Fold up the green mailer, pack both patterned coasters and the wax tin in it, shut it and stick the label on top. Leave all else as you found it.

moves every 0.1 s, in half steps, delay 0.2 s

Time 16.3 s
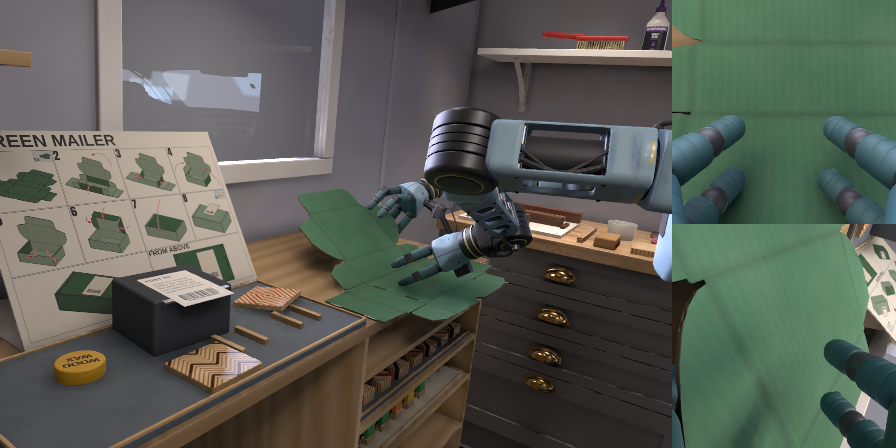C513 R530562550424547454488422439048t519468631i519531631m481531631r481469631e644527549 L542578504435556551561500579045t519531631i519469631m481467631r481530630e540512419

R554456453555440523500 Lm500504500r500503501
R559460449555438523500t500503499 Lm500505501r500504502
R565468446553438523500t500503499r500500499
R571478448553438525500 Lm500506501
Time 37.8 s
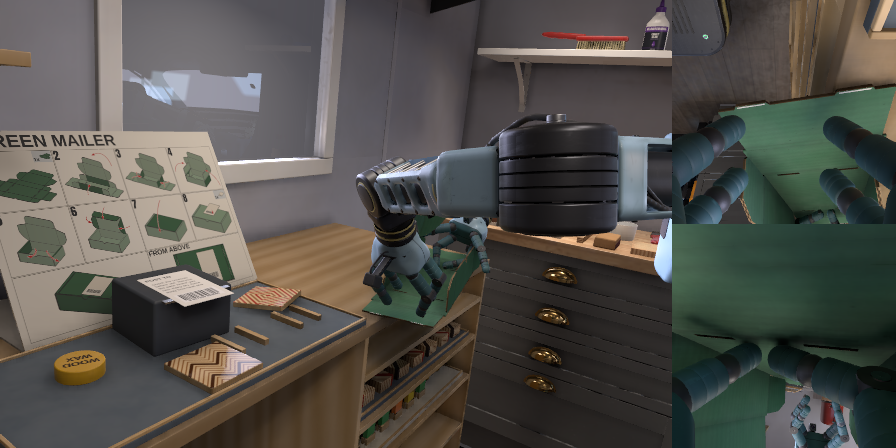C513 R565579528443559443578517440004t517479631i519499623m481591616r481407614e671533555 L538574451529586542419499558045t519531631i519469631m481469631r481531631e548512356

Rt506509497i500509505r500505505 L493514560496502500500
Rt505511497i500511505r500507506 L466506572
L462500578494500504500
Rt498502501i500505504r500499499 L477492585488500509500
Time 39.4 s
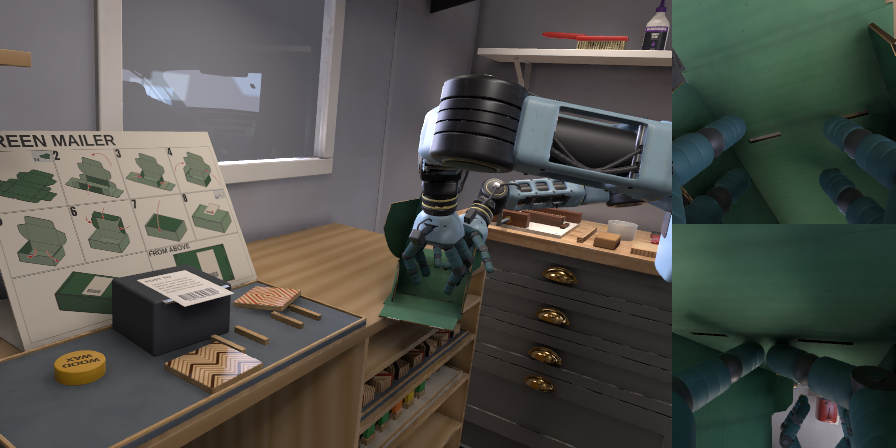C513 R566579527445559441580516442001t518481631i519498625m481593614r481405612e670533555 L549574478515597520420500560045t519531631i519469631m481469631r481531631e536504393

L459524374544480492500
Rt501498500i500508505m500499500r500503503 L487532375548468499500
Rt501497501i500510506m500501500r500504504 L502536382548464505500m500501500
Rt502495501i500512506m500502499r500505504 L506526418534472506500
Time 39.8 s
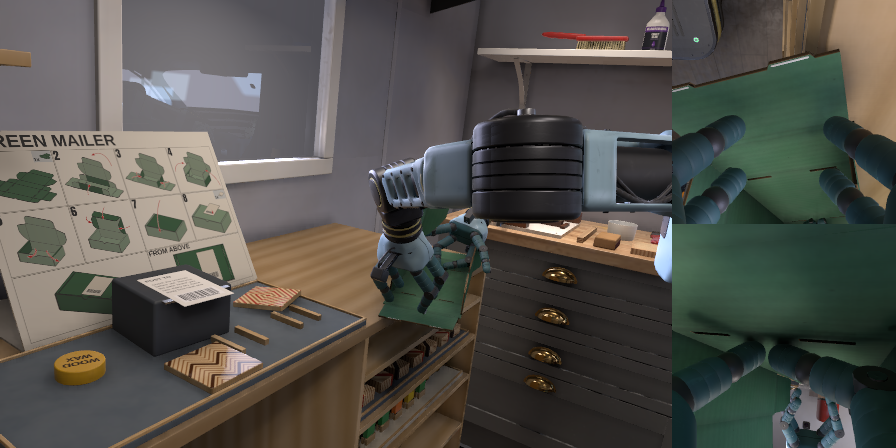C513 R565579527444559441579517441002t518482631i519499625m481590616r481406614e671533555 L535576460524587544417495555045t519531631i519469631m481468631r481531631e542512365

Ri500515506m500503498r500503503 L504514460518484503500
Rt503495501i500515506r500501501
Rm500497502r500503502
hold
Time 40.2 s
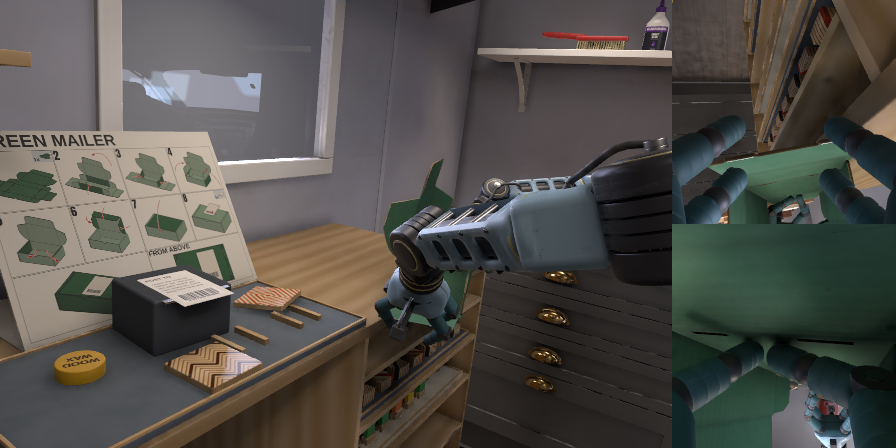C513 R565579527445559441580516442002t518481631i519498625m481593614r481405612e670533555 L536580444512574566409482537045t519531631i519469631m481469631r481531631e559514343

L498502502
hold
hold
L516496493493534510500
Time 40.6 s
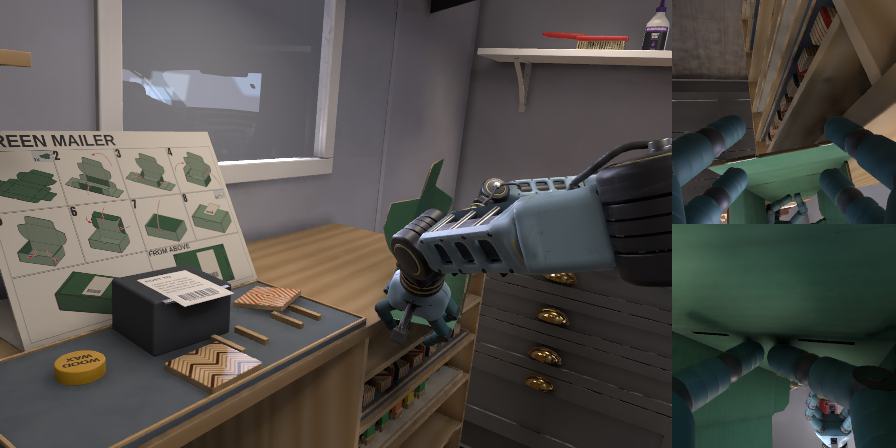C513 R565579527445559441580516442002t518481631i519499625m481590616r481407614e671533555 L536581444513574566409482537045t519531631i519469631m481469631r481531631e559514343

L531490482485568521500
L545486476480594529500
L547486473480602529500
L549484473480604531500
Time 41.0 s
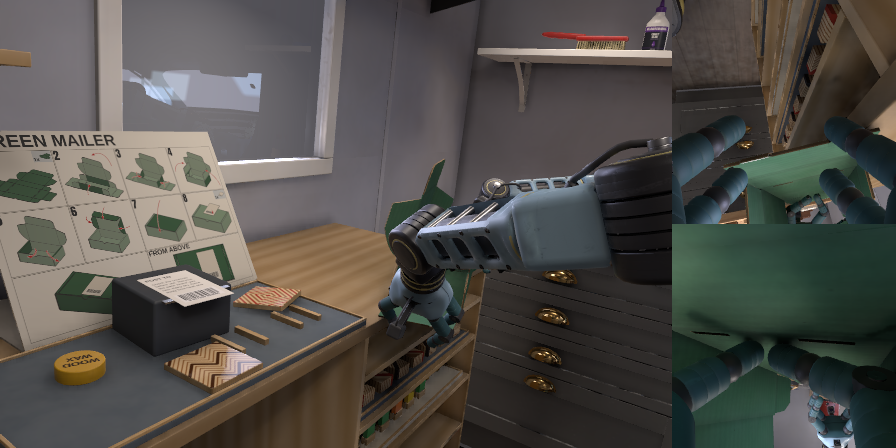C513 R565579527444559441579517441002t518481631i519499625m481589617r481407614e671533555 L538580442519577561417479552046t519531631i519469631m481469631r481531631e558514344

L549484473480604531500
L551484473478604531500
L551488475478600529500e464488538
L550494491479588527500e460486546
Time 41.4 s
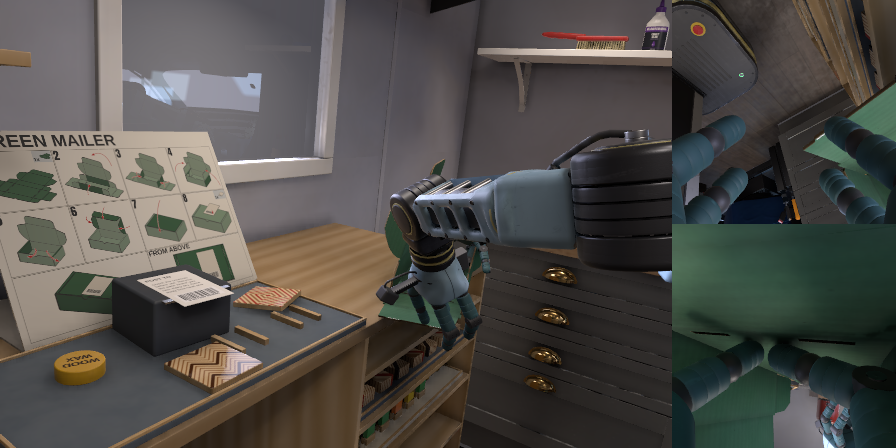C513 R565579527444559441579517441002t518481631i519499625m481589617r481407614e671533555 L547577437532588535467476591046t519531631i519469631m481469631r481531631e554513348

L549504509483572521500e455490556
L546520540489546513500e452498573
L539534560494524506500e452502581
L519538559
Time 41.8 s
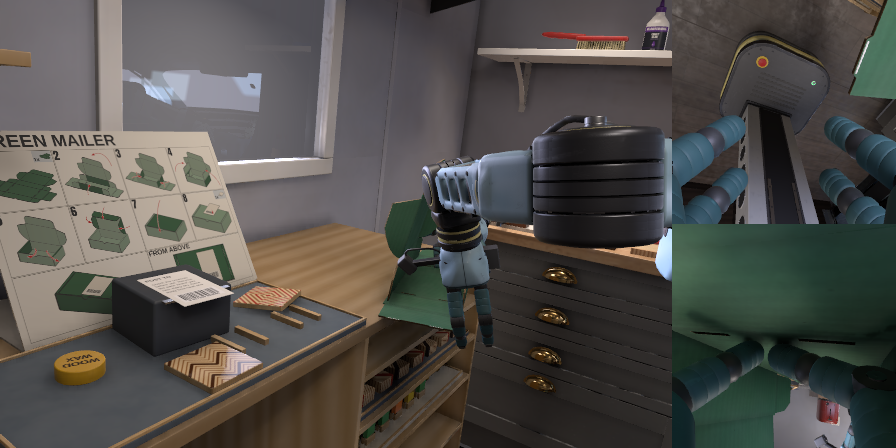C513 R565579527444559441579517441002t518481631i519499625m481589617r481407614e671533555 L557577434527596505526488596046t519531631i519469631m481469631r481531631e546512358

L496536544
R506528496 L473522527502502500500
R510528491 L461512516502506500500
R511526489498506494500 L451504511500512500500
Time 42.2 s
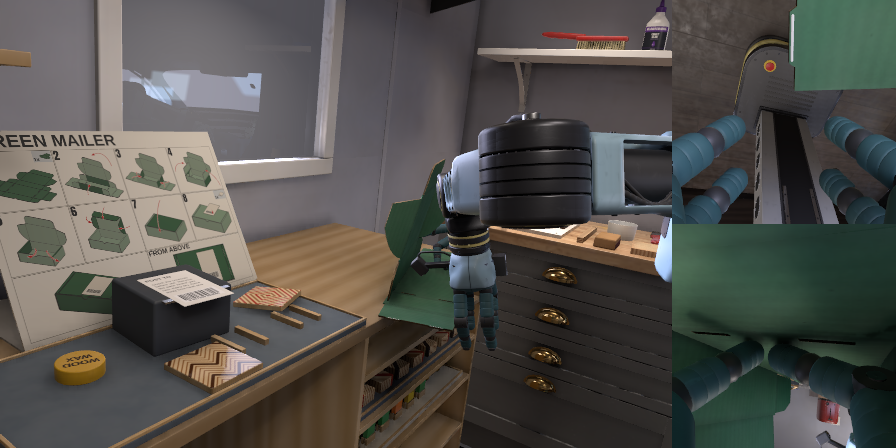C513 R565579527444559441579517441002t518481631i519499625m481589617r481408614e671533555 L560582442526597501533490594046t519531631i519469631m481469631r481531631e541512367

R513526487498510494500 L446500507500516500500
R513526487498512494500t500501501i500510505m500502499r500501501 L444498507500518500500
R513526487496512494500t500503501i500514506m500503498r500503503 L444500509500518500500
R513526487496510494500t500505501r500505505 L445500511500520500500
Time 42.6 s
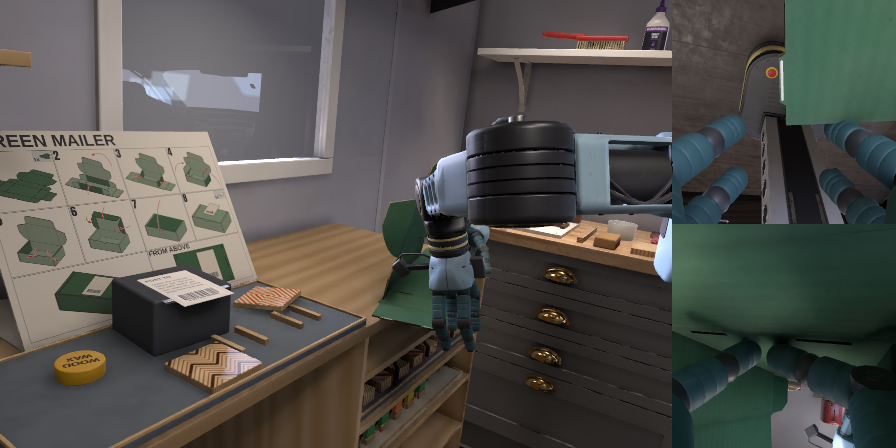C513 R566579526442559444577517438003t519479631i519498625m481589617r481407614e673533555 L552583444526596500540490591046t518531631i519469631m481469631r481531631e540513371

R513526487496510494500t501507500r500505505 L445500513500520502500
R513526487496510494500t502508499m500497502 L447500515500520502500
R513526487496510494500t503509497m500496503r500509508 L451500517500518502500
R509526489 L457500514500514500500t501499500
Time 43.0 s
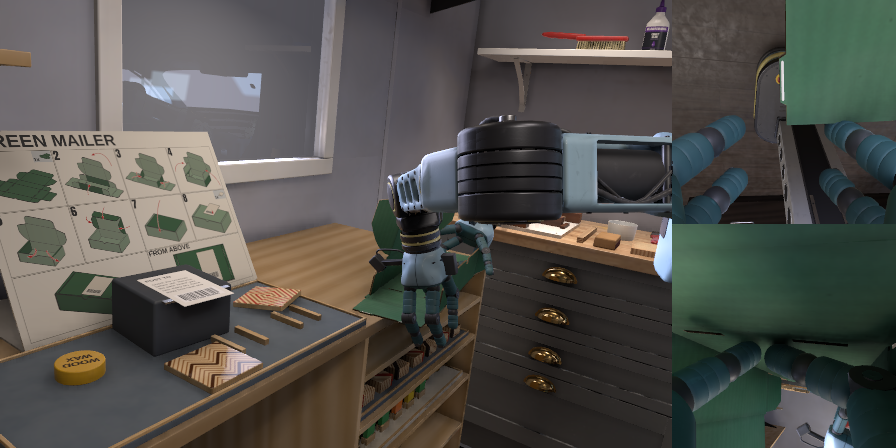C513 R567579526437559449572517432002t517479632i519497625m481593614r481405612e676532555 L542583446526596496551489586046t518531631i519469631m481469631r481531631e538513375

R508526494 L467500512500512500500
R504526496 L478500507
L492494504502502504500
L512468493509498514500
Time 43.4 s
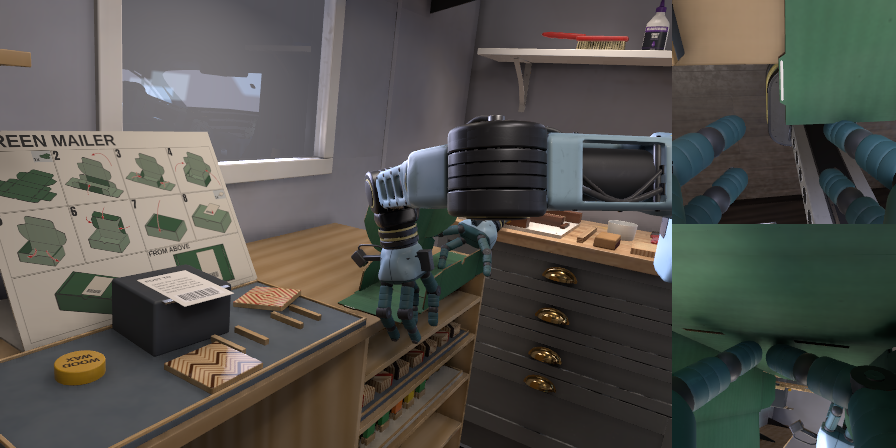C513 R567579525434558452568517429002t518480632i519498625m481589617r481405613e677531555 L535583448526596494558489581045t519531631i519469631m481469631r481531631e537513379

L525434487517496525500e521470435
L528398500528494539500e526462426
L519380527535494550500e523462445
L504394566535494560500t499500500e507464486
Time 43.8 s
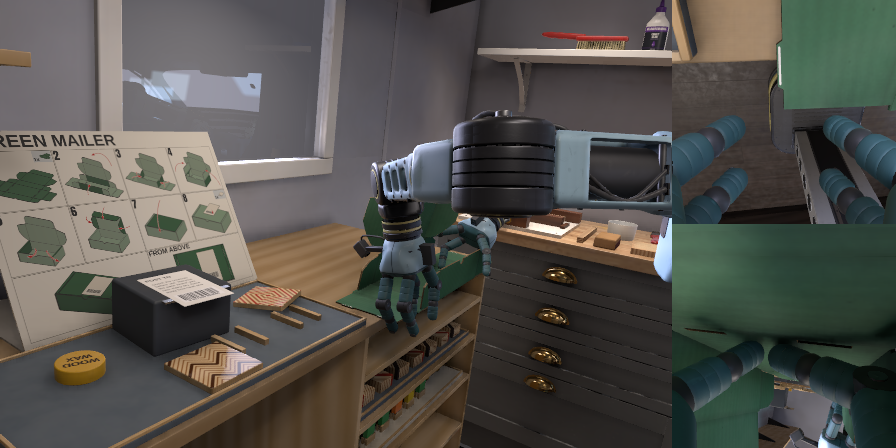C513 R567579525435558451568517429002t518481631i519499625m481589617r481406613e677531555 L536579447520598498559490580045t519531631i519469631m481469631r481531631e539511374

L491422599534494566500
L479454629532496568500
L475472638529498565500
L483486603523498547500
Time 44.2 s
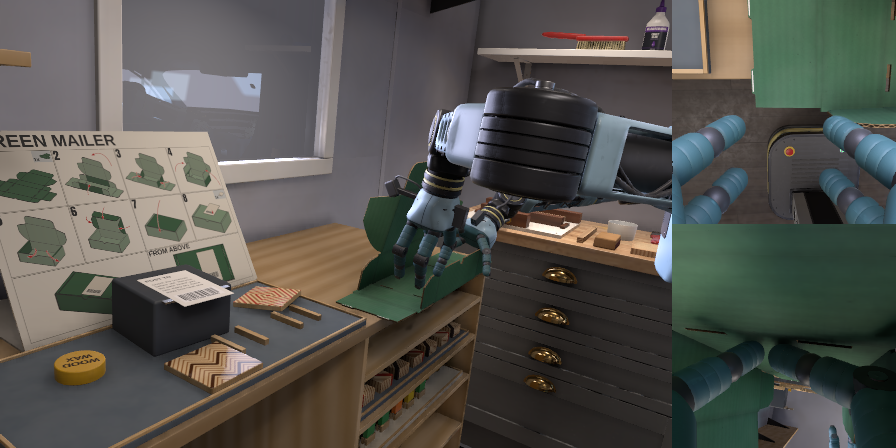C513 R567579525435558451568517429002t518481631i519499625m481589617r481406613e677531555 L536561456486597518559493580045t519531631i519469631m481469631r481531631e540505370

L493494554
hold
hold
hold
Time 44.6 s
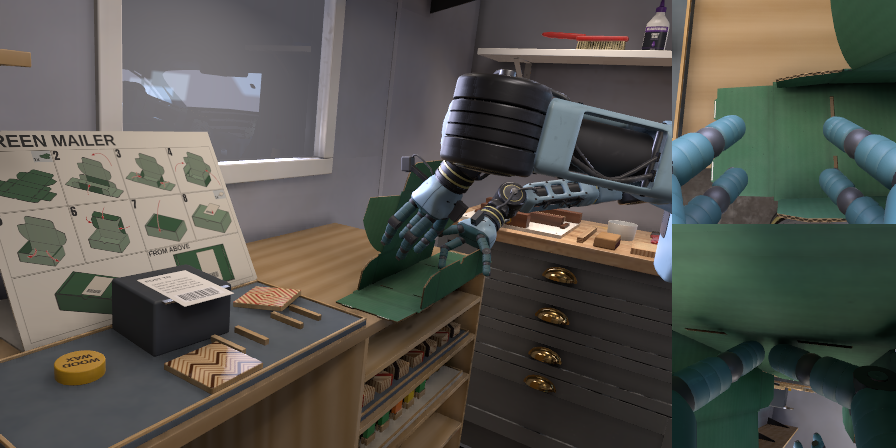C513 R567579525435558451568517429002t518481631i519499625m481589617r481406613e677531555 L533557474458585530559500581045t518531631i519469631m481469631r481531631e537502384

L500502502
hold
L502500500
hold
hold
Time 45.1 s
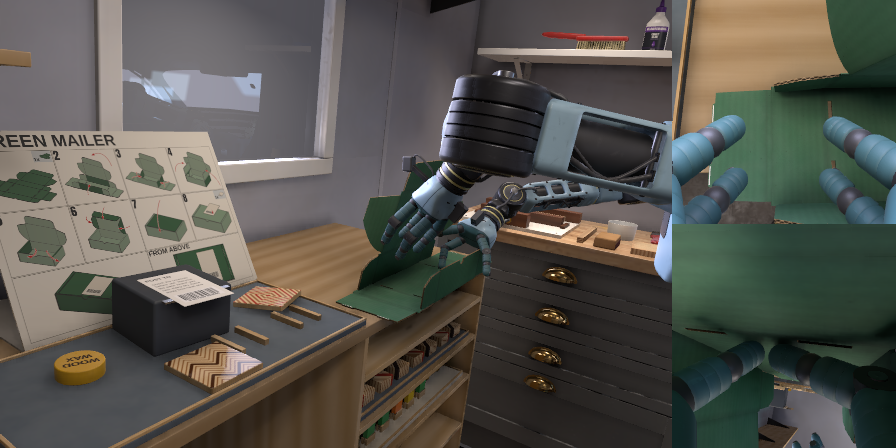C513 R567579525435558451568517429002t518481631i519499625m481589617r481406613e677531555 L533557475457585531559500581045t518531631i519469631m481469631r481531631e537503384

hold
L530506542502500504500
L561512583507498510500
L580522614509498512500e500496642
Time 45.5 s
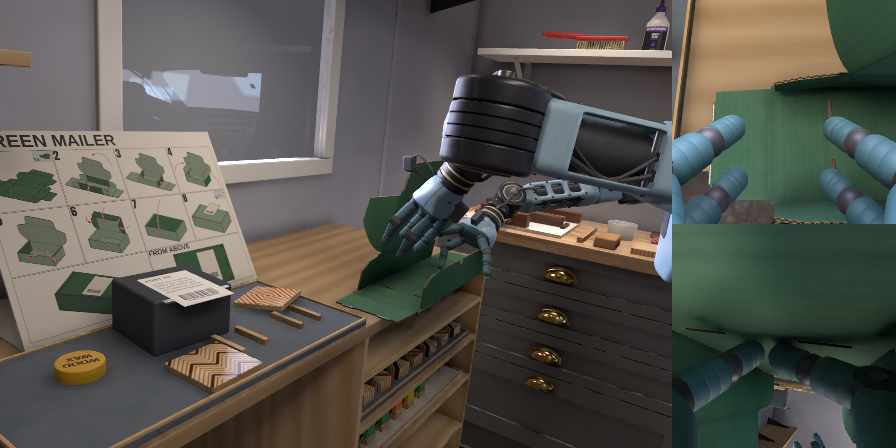C513 R567579525435558451568517429002t518481631i519499625m481589617r481406613e677531555 L534557476457584532559500581045t518531631i519469631m481469631r481531631e537502386

L579532620509498512500e512508650
L556556611507498510500e519522631
L529580599506500506500
L502594572
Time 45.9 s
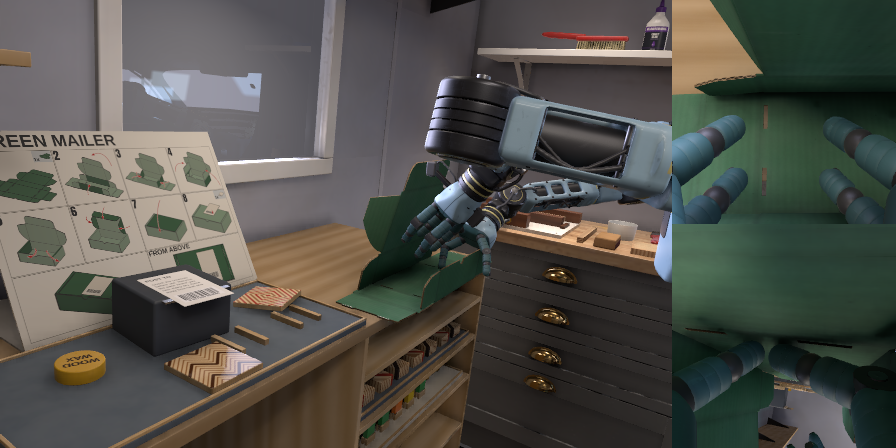C513 R567579525435558451568517429002t518481631i519499625m481589617r481406613e677531555 L546562495451580534558501582045t518531631i519469631m481469631r481531631e538504411

L487592549
L483576525
R506526494 L489558511
R504518494 L494534502
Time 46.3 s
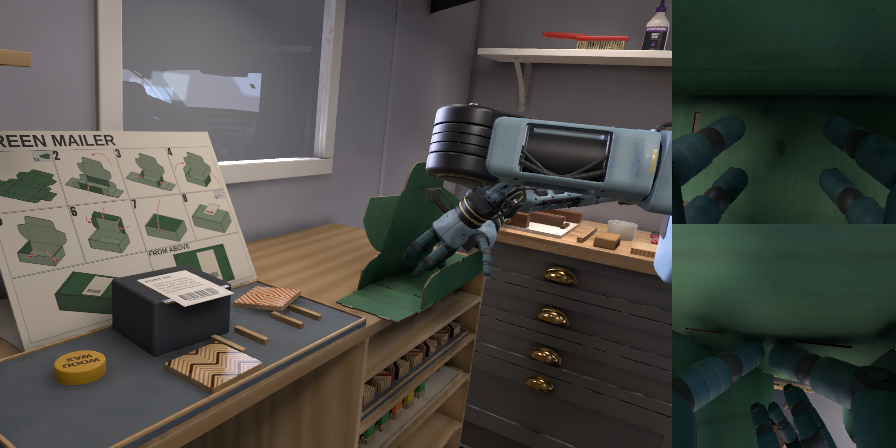C513 R567579525435558451568517429002t518481631i519499625m481589617r481406613e677531555 L546576505450579535557500582045t518531631i519469631m481469631r481531631e540510420

R504508494
R504500496t500499499i500507504m500501499r500503502
R502492498t500498500i500508505m500502499r500504504 Lr500501501
R496490508498488496500t500494501i500510505m500503498r500505504 Lm500502501r500502501
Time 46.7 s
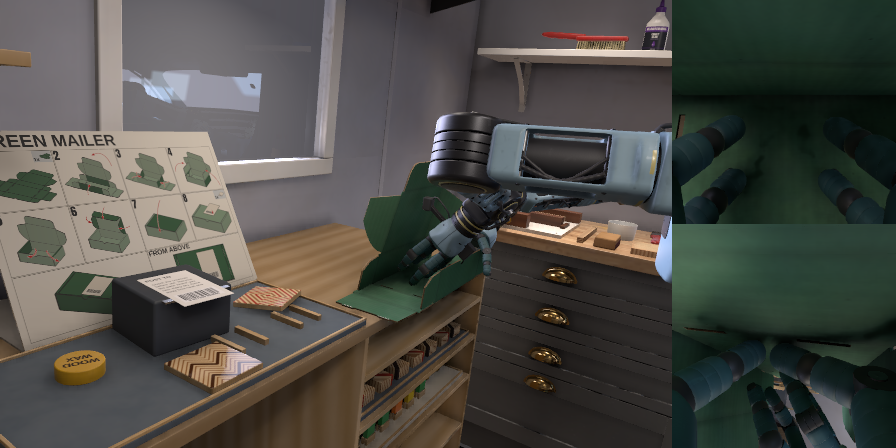C513 R567578525435558451569517429002t519483631i519501626m481589617r481406613e677531555 L546578506449578536558500582045t518531631i519469631m481468630r481530630e541513421

R493490520500480498500t500497501i500512505m500503498r500508506
R490492531502472500500t500499500i500509504m500501499r500505504 Lm500503502r500503502
R490496533502472500500t500502500i500502502m500497502r500505504
R493508522500480500500 Lm500503502r500503502
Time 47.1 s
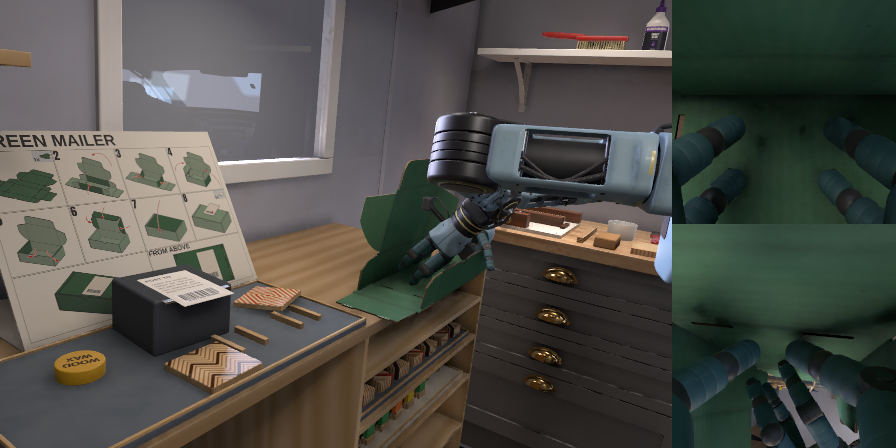C513 R567577528441559445575515436017t519479631i519512631m481593614r481410617e674532555 L546578506449579536558500582045t518531631i519469631m481468630r481530630e541513421

R499522510498490498500
R504530500498496496500 Lm500503501
R506534498498500494500i500495498m500501499r500495496 L496520498m500503501
R504534500i500494498 L498490496r500503501
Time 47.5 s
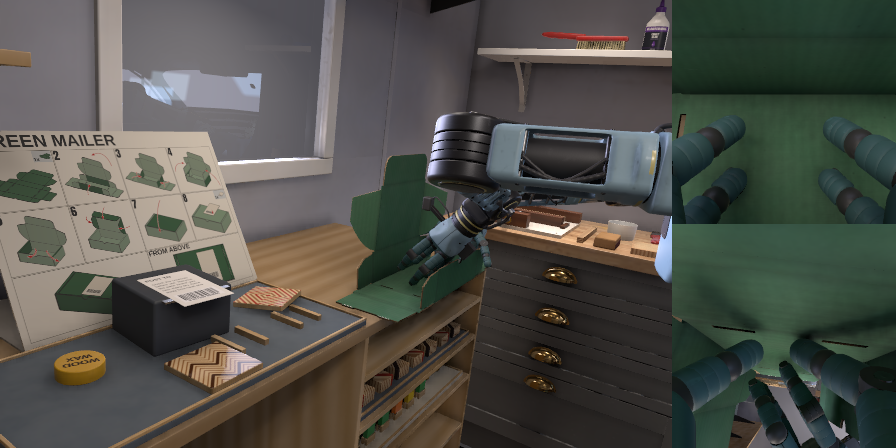C513 R567577530447559439581514443013t519480631i519510632m481589617r481410617e670533555 L546578506449578536558500582045t518531631i519469631m481469631r481531631e541513421

R502534502500500496500m500503498r500498498 L501454490
Rr500502503 L494420470500498498500
Ri500502502m500504497r500508507 L483406451502494494500m500499500r500499500
Ri500503503m500501499r500511510 L466428434505482480500m500498499r500498499
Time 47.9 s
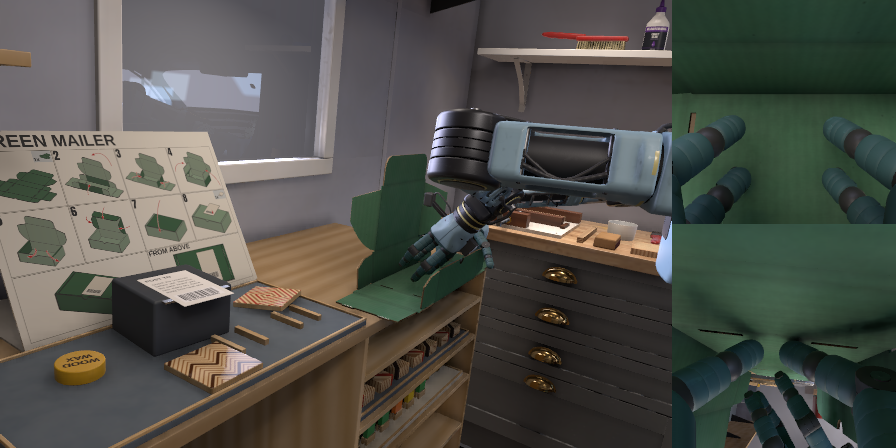C513 R567578529448559438581513443008t519481631i519505629m481591616r481403610e670533555 L546574505450579536558500582045t518531631i519469631m481471632r481533632e540512420

L452458430510468461500
L440488431515454443500e484504393
L432508432520444433500
Ri500505502m500497502r500504504 L428520434522438427500
